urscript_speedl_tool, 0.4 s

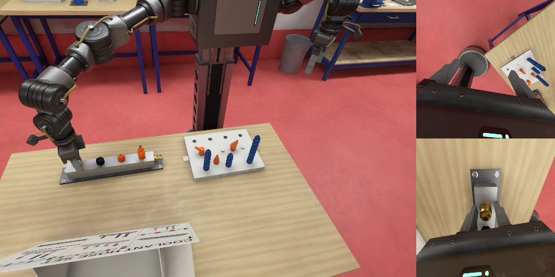R -404 666 485, 0 100 0, -45 0 89, 36. L 430 391 792, 0 100 0, -60 0 -80, 110. Base. Camera 729, 6 72 69, 100 -8 0

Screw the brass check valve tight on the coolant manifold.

speedl(in_tool([0.001, 0.000, -0.001, 0.00, 0.00, -1.90]), a=5) # right
rq_move(171) # right
speedl(in_tool([0.000, 0.000, 0.000, 0.00, 0.00, 0.00]), a=5) # left
rq_move(0) # left
set_base([0.000, 0.000, 0.000])
